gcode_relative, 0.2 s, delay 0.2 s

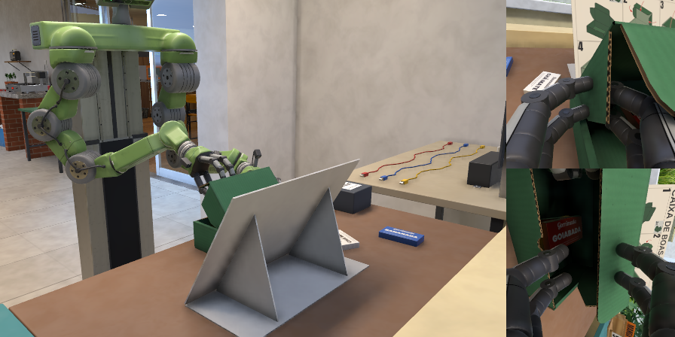R 532 -19 156, 89 0 -46, 46 0 89, 50, tips 18 -31 147, 18 35 147, -18 36 147, -18 -31 146. L 610 106 118, 93 -31 -18, -30 -95 9, 0, tips 18 9 144, 18 -4 143, -18 -7 143, -18 6 143. Base. Camera 1400 -823 484, -66 71 -23, 73 68 -1

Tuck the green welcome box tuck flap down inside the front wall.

T1 G91 G1 X-2.9 Y3.3 Z45.5 A0.3 B3.8 C0.0 S48.5
